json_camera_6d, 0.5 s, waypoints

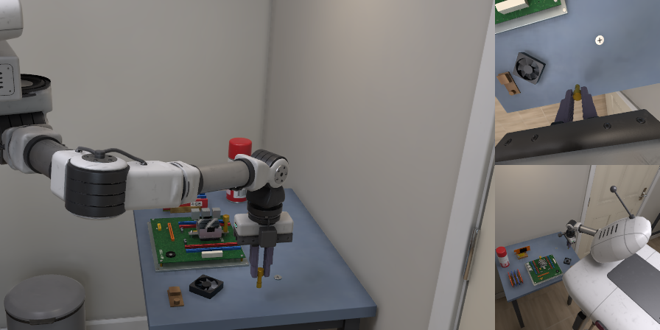R 26 215 1253, -6 93 36, 97 -3 23, 15. Base. Camera 725, 6 -93 -36
{"arm": {"position": [0.026, 0.215, 1.253], "rotation": [-0.228, -0.366, 0.902, 0.972, -0.032, 0.233], "gripper": 0.015}, "base": [0.000, 0.000, 0.000]}

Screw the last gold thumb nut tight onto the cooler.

{"arm": {"position": [0.002, 0.160, 1.271], "rotation": [-0.542, -0.334, 0.771, 0.839, -0.156, 0.522], "gripper": 0.011}, "base": [0.000, 0.000, 0.000]}
